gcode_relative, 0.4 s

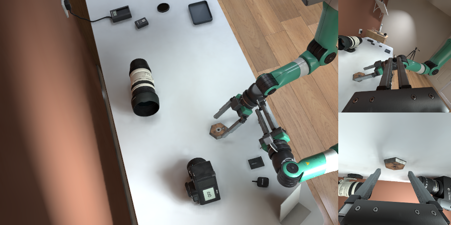R 447 -131 38, 73 0 -68, 0 100 0, 80. L 337 3 254, -3 -100 -1, -86 2 50, 12. Base. Camera 664 862 1562, -3 -59 -81, -96 25 -15

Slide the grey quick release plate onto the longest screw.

T1 G91 G1 X3.0 Y-0.8 Z-10.5 A0.0 B0.0 C0.5 S79.8
T2 G91 G1 X0.1 Y0.0 Z0.7 A0.0 B0.0 C0.0 S0.0
